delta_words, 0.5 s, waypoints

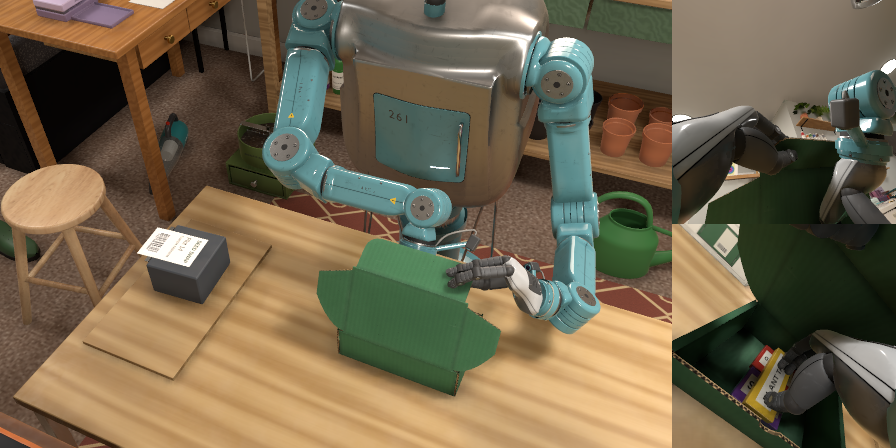R 108 966 758, 0 100 -1, -42 -1 -91, 40, tips 15 20 124, 21 75 126, 5 75 125. L 172 812 733, -100 10 -1, 9 97 22, 0, tips 20 -45 123, 23 -57 127, 3 -56 126. Base. Camera 1728, -2 68 73, 100 2 0

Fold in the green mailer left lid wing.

R left 1 down 5 tipaway 1 open 2t499498500i500500500m500500500 L left 34 down 30 near 69 tipnear 12 tipleft 5t498491496i497514495m501510496
